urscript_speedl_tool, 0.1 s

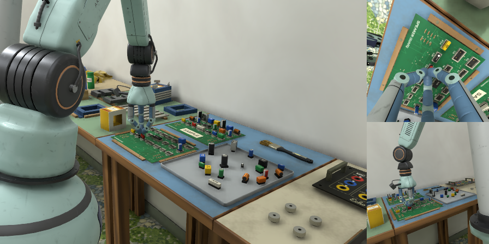R -126 369 1025, 0 100 0, 78 0 63, 0, tips 0 -7 147, 6 4 147, -6 3 147. Base. Camera 411, 1 31 95, 100 -3 0

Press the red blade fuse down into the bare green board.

speedl(in_tool([0.000, 0.000, 0.031, 0.00, 0.00, 0.00]), a=5)
rq_move(255)
set_thumb([0.000, 0.000, 0.000])
set_index([0.012, 0.009, 0.003])
set_middle([0.000, 0.000, 0.000])
set_base([0.000, 0.000, 0.00])
